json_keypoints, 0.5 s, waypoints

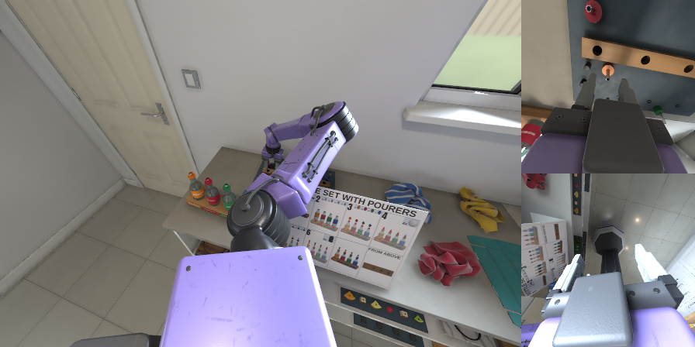R 483 -73 433, 0 0 -100, 0 -100 0, 94. L 169 707 85, 0 0 -100, 92 -38 0, 43. Base. Head 85 46. Camera 57 80 703, 6 70 -72, 100 -9 0
{"right": {"points": [483.2, -73.5, 552.7, 483.3, -16.4, 432.7, 483.2, -130.4, 432.7]}, "left": {"points": [169.3, 706.5, 205.3, 198.5, 694.6, 85.2, 140.0, 718.8, 85.3]}, "base": [0.0, 0.0, 0.000], "head": [1.483, 0.798]}

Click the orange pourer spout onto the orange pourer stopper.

{"right": {"points": [483.8, -73.5, 552.6, 483.8, -16.5, 432.6, 483.7, -130.5, 432.6]}, "left": {"points": [169.6, 708.0, 147.2, 198.8, 696.2, 27.1, 140.3, 720.3, 27.2]}, "base": [0.3, -0.1, -0.001], "head": [1.481, 0.798]}
